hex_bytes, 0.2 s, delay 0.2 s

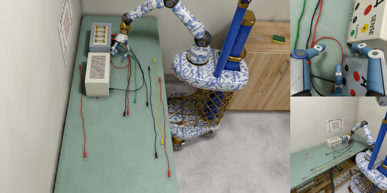R -88 1323 1496, -21 85 -48, -97 -10 24, 77, tips 0 -46 147, 40 23 146, -40 23 146. Base. Camera 1397, 6 76 65, 100 -7 0

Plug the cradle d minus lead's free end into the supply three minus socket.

8EB7C29188148A674E751800800800800800800800800800800800800
